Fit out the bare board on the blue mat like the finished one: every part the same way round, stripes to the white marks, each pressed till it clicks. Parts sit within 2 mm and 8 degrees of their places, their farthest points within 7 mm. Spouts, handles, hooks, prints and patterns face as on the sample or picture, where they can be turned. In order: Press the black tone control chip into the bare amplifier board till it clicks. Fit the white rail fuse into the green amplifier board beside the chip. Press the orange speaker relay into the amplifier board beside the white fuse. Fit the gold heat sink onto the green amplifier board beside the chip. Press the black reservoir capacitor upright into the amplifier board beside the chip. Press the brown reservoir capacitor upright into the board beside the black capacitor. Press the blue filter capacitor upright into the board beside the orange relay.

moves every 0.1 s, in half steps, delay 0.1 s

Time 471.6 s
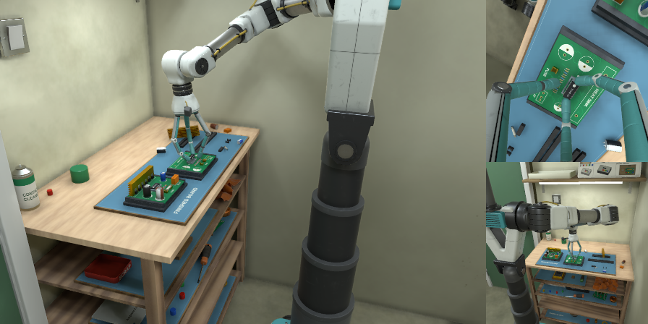C525 R463624537512599500405512528030t500481699i520509699m480510699e524515584

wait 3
R503500497501500501500
R504502499
R504504499501500501500
R504506499501500501500
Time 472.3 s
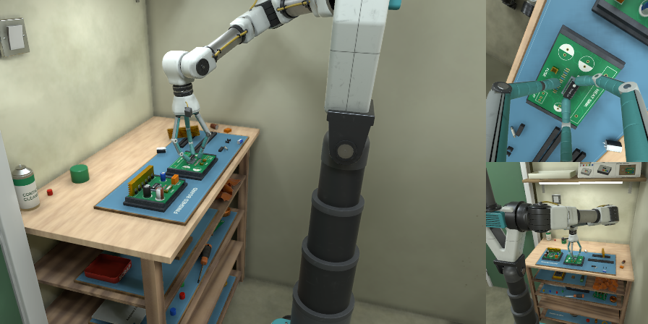C525 R463624538512599500405511528030t500481699i520509699m480510699e524515584

R503506497
R501506499
R500506497
R501508499
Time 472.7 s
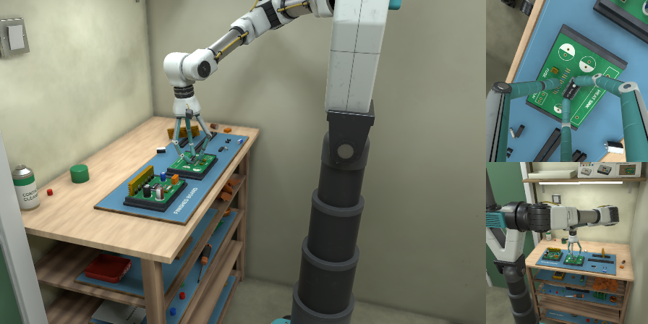C525 R463625538511599501404510528029t500481699i519509699m480510699e524515584

R501498499
hold
hold
hold
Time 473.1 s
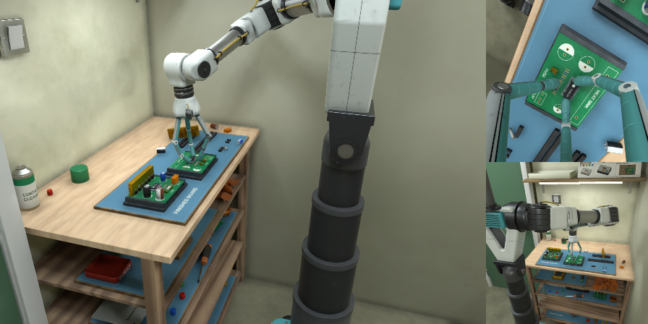C525 R463625538511599501404510528029t500481699i519508699m480510699e525516584

hold
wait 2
Rt500497500i499502500m502501499
Rt500493501i503505501m498503500
Rt500491501i506506501m495505500
